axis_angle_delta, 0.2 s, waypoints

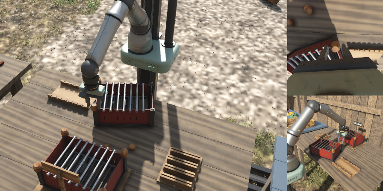R 625 7 148, 0 0 -100, 13 -99 0, 44. Base. Camera 1508 587 1189, -69 -26 -68, -38 93 3

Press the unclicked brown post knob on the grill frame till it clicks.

position: 0.0 0.0 -0.2; rotation: 0.10 -0.99 -0.13 0.2
base: 0.0 0.0 0.0
